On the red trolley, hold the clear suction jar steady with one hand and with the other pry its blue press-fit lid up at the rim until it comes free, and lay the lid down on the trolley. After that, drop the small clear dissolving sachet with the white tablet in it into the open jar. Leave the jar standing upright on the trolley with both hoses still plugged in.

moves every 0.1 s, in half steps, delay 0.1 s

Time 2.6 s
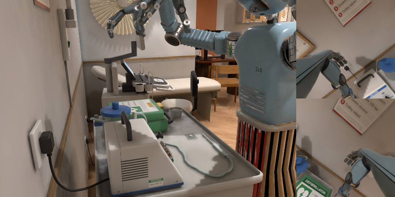C516 R476503507500600500403500476108t516523626i525655627m507655627r489656622l472656603e533506570 L508499415500600500597500524108t516477626i525345627m506345627r489344622l472344603e583491370

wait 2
R500502500e503498504 L500502500e504496497
Re505492507 Le505490495
Re507488509 Le507486495
Re510486511 Le509482495
Re510484511 Le511480494
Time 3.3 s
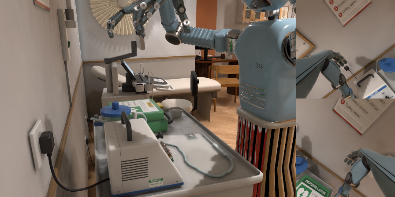C516 R476503507500600500403500476108t516523626i525655627m507655627r489656622l472656603e534504571 L508499415500600500597500524108t516477626i525345627m506345627r489344622l472344603e584489369

Re512482510 Le511480494
Re509486509 L502500500e507484495
Re509484509 Le509480495
R502498500e509482509 Le509480495
Re509484507 Le507482495
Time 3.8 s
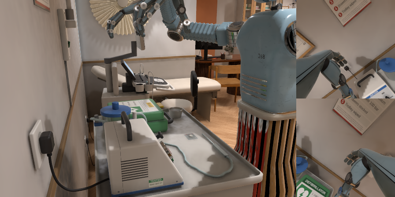C516 R475503507500600500403500476108t516523626i525655627m507655627r489656622l472656603e537500574 L508499415500600500597500524108t516477626i525345627m506345627r489344622l472344603e587483368

L502498500
hold
hold
hold
hold
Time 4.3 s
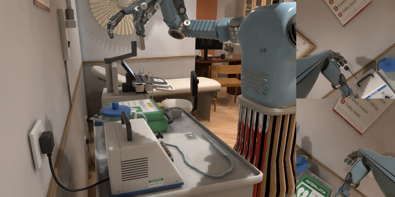C516 R476503507500600500403500476108t516523626i525655627m507655627r489656622l472656603e538498575 L508499415500600500597500524108t516477626i525345627m506345627r489344622l472344603e588481367

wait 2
L500500500
Lr499512503l500503502
Lr499548501l502530515
Li501500500r500579478l507571508
Lr502576450l509587473
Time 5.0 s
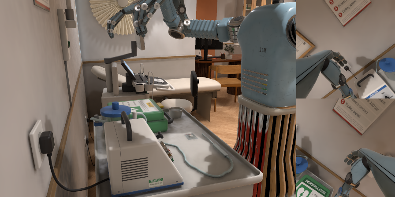C516 R476503507500600500403500476108t516523626i525655627m507655627r489656622l472656603e538498575 L508499415500600500597500524108t516477626i525345627m506345627r488361626l472352609e588481367

Lr501543455l505562447
Lr501512473l501523456
Lr501502491l500502478
Lr501502496l501500494
Lr501501497l501500497
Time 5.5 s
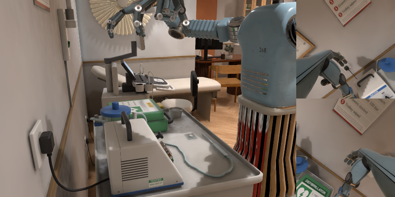C516 R476503507500600500403500476108t516523626i525655627m507655627r489656622l472656603e538498575 L508499415500600500597500524108t516477627i526345627m506345627r490435575l478439567e588481367

Rt500501500i500499500m500499500r500499500l500499501 Lt500499500i500501500m500501500r500501498l501500498
R505508491498502502500t500502500r500498500 L493506505500502500500t500495500i500505500m500505500
R509524479495508505500t500505501i500496501m500498500 L482518515500506498500
R515546464491514507500t500502501i500498501 L469534527499510494500t500495500i500505500m500505500
R521562452487518510500t500505501i500495501m500497500 L457546538501514492500i500502500r500500499l501500499
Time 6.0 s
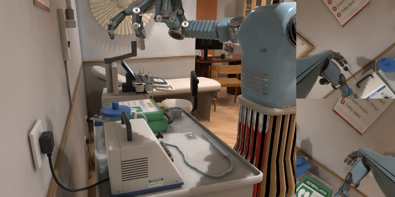C516 R477505504498600498402498479108t516525627i525654627m507654627r489654622l472655604e538500574 L507501417501600500598499522107t516473627i526349627m506349627r490437572l479439563e586482368

R526574442486522512500t500499499i500500499m500499500 L450556546501518492500t500494501i500505501m500505501r500500496l501500496
R527582437486524512500i500501499 L448558546499518494500t500499500i500501500m500501500r500499500l501500500
R529584433484524512500t500497499 L448560546499518494500t500501500i500499500r500500501
R529582433484524512500 L446558548501520494500l501500502e456524531
R527580436484526512500 L447560550501520494500m500499500
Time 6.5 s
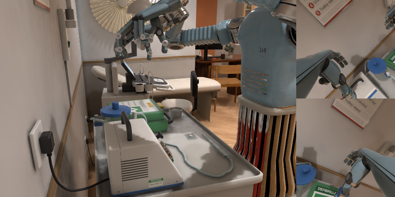C516 R483526488485598486401485501108t516526626i525652627m507652627r489654622l472655604e533514565 L493516428509600498599491506100t516469627i526352628m506352627r491437571l479439562e573490375

R525576438482528515500 L448560548499518494500
R520572445482528515500 L446560548499518492500
R514560454482528515500 L446558548501518494500
R509548462482526515500e530598425 L448558548501518494500
R506538471482526515500e556622425 L448556546501518494500
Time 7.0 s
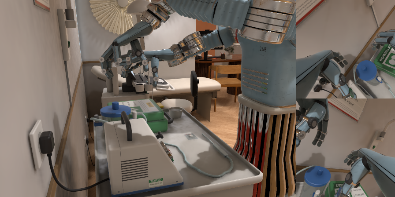C516 R488545472467591476408474531108t516526626i525653627m507652627r489654622l472655604e530533543 L479532442517598496598482488103t516471627i526351628m506351627r491437571l479439563e561497386

R501534482482528515500e557598433 L452554545499518496500
R498530484482528517500e545564445 L455548541499516496500
R496528484482528517500e537546448 L464538533500512498500
R495528482480528517500e542542443 L475526524500508500500
R497528480480530517500e542536443 L486514512500504500500
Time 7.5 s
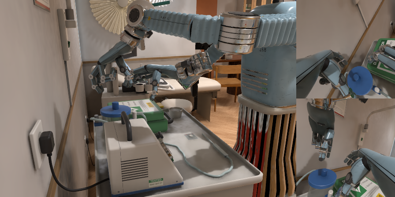C516 R487554466447581473424470558108t516526626i525653627m507652627r489654622l472655604e543556526 L466546453523597493593476473103t516471627i526351628m506351627r491437571l479439563e551503401

R497526482482530517500
R495526482482528517500e531516445
R495526482482528517500e538518440
R497528482480528515500
R497528480480528515500e512490444
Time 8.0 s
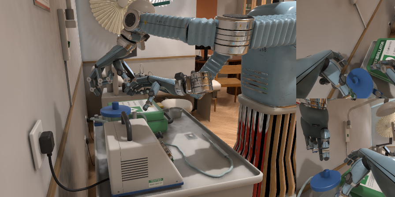C516 R485561461429566477449473581108t516526626i525653627m507652627r489654622l472655604e554563510 L464548454523597492593475471103t516471627i526351628m506351627r491437571l479439563e550504404

R495524482484526514500e501480449
R496520484486522512500e506482455 L500500500
R496516488489516508500
R499508492493510505500
R499504496494506503500
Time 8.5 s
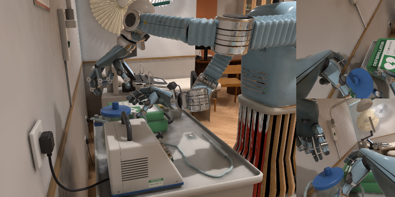C516 R483567457417554486472481594108t516526626i525653627m507652627r489654622l472655604e556559496 L464548454523597492593476471103t516471627i526351628m506351627r491437571l479439563e550504404

R500502500
hold
hold
hold
R489512495500504500500e492484485
R479526491500510500500e487468467
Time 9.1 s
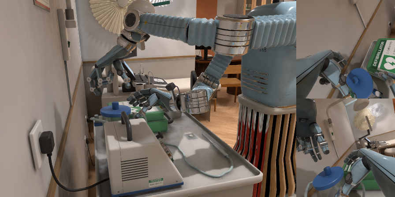C516 R483568456416552487475483595108t516526626i525653627m507652627r489654622l472655604e557559494 L464548454523597492593476471103t516471627i526351628m506351627r491437571l479439563e550504404

R472530490500510500500e486460460
R473528492500508500500e489460463
R475522495500506498500e492464469
R478518499e491472477
R478514499e493476481
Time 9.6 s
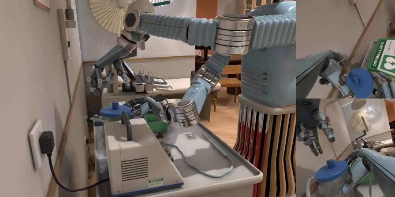C516 R476575454415552494483482597108t516526626i525653627m507652627r489654622l472655604e554548484 L464548454523597492593476471103t516471627i526351628m506351627r491437571l479439563e550504404

R480512499t500505500i500494500m500494500r500494500l501497502e497478480 L500502500
R490508497t500508503i500488500m500488500r500488500l501490502e498486488 L498514500
Rt500511501i500489500r500488500l499492503e500496498 L494530501
R498500500t500507502i500498500m500499500r500494500l499493500 L492538501
Rt500508500i500497502m500501501r500498500 L494538499
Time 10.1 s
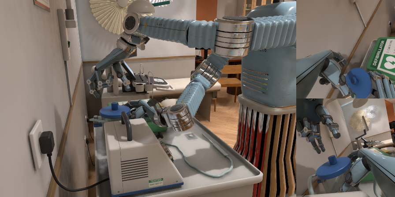C516 R472578454415552494483482597093t516533629i525643627m506642627r489643622l473646607e553544480 L464551454523597492593476471103t516471627i526351628m506351627r491437571l479439563e550505404

Rt500512499i499492503m500498501 L494534499
Rt500517498i499487503m500494501 L494530499
Ri499487502 L498520500
Rt501513502i499478501m500491499r500494500l500495500
Rt500509502i500481500m500491499r500491500l500491500
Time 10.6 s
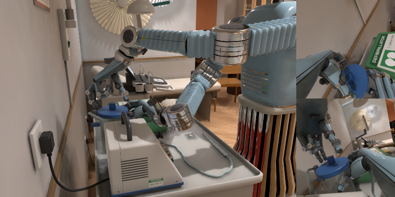C516 R472578454415552494482483597080t516545628i524644628m506639628r489641622l473644606e553544480 L462560454523597493593475471103t516471627i526351628m506351627r491437571l479439563e550510406

Rt500508501i500485500m500494499 L500498500
Rt501506500i500490500m500500501
Rt501504500i499493500m500503500
Rt501503500
Rt500502501i500495501
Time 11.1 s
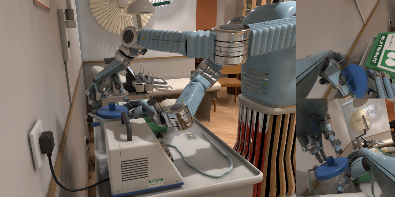C516 R472578454415553494483483597080t516542627i525641627m506635628r489633622l473635606e553544480 L462560454523597492593476471103t516471627i526351628m506351627r491437571l479439563e550510406

Rt500501500i500498500m500499500
Rt500499500i501501500m500499500r500501500l500501500
Rt500497499i500503500m500502500r500504500l500504500
Rt500495499i500505500m500505500r500506500
Rt499490501i500509501m500513500r500515500l499518497
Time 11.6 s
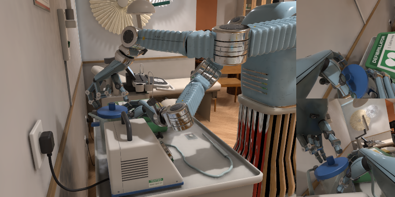C516 R472578454415552494483483597084t516540627i525644627m506637627r489635622l473638606e553544480 L462560454523597492593476471103t516471627i526351628m506351627r491437571l479439563e550510406

Rt500491500i500508501m500510500l500512501
Rt500495500i500501501l500508500
Rt500496498i500497500l501497503
Rl500500501
hold
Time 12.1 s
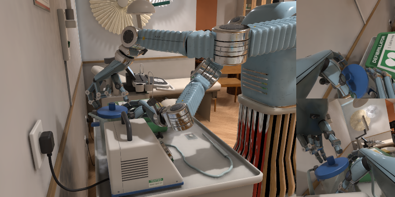C516 R472578454415552494483483597101t516531629i525648628m506648627r489649622l473650607e553544480 L462560454523597492593476471103t516471627i526351628m506351627r491437571l479439563e550510406

Rt500499499
R500500500
R496500499 L496498501
R492500499500498500500t500501500 L490496499500502500500
R488500500 L488494500
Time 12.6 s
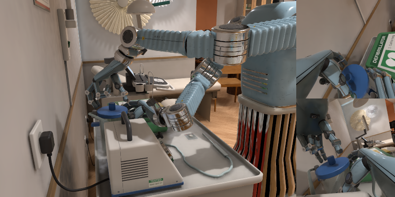C516 R471578454415552494482483597102t516529627i525648627m506648627r489649622l473652607e553543479 L461560454523597492593476471103t516471627i526351628m506351627r491437571l479439563e550510406

R488502500500498500500 L490494499500502500500
L494496501
R500498498
hold
Rt500500501m500495500r500495500l500496500
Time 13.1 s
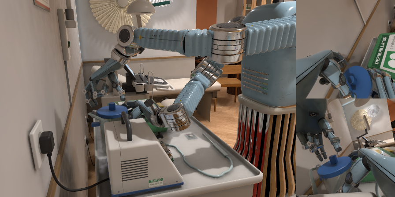C516 R469578454415552493481483597101t516530627i525648627m506648627r489649622l473652607e553542478 L459559454523597492592475470103t516471627i526351628m506351627r491437571l479439563e549509409

Rt500503502l500490500
Rt500506500m500495500r500495500
Rm500495500r500495500l499498498
Rm500495500r500495500l500500499
hold
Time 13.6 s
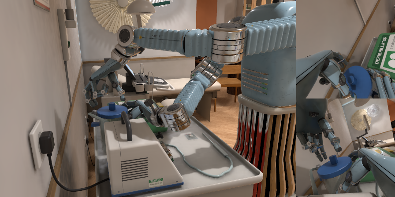C516 R469578454415552493481483597095t516534629i525648627m506641627r489641622l473643606e553542478 L459559454523597492592476470103t516471627i526351628m506351627r491437571l479439563e549509409

Rt500501499m500501500l500499500
Rt500503502i500496501m500498500
Rt500507503i500492502m500496500
Rt500511502i500490502m500494500
hold
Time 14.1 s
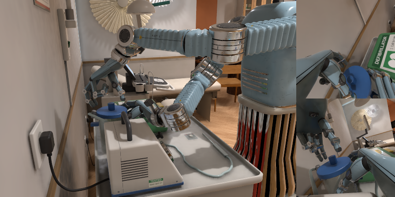C516 R469578454415552493481483597088t516537629i525646628m506639627r489639622l473642606e553542478 L459559454523597492592476470103t516471627i526351628m506351627r491437571l479439563e549509409

Rt500509500i500492502m500495501r500499500l500499500
hold
hold
hold
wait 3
L500510500
